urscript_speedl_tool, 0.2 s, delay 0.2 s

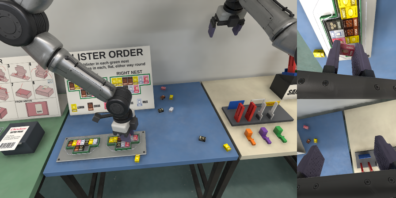R 302 252 743, -2 93 37, 100 0 6, 94. L -114 521 426, 1 100 0, 28 0 96, 25. Base. Camera 576, -4 63 78, 100 6 0

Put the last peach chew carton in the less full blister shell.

speedl(in_tool([0.000, 0.000, 0.000, 0.00, 0.00, 0.00]), a=5) # right
rq_move(0) # right
speedl(in_tool([0.229, -0.081, -0.001, -0.01, 0.00, -0.41]), a=5) # left
rq_move(201) # left
set_base([0.000, 0.000, 0.00])
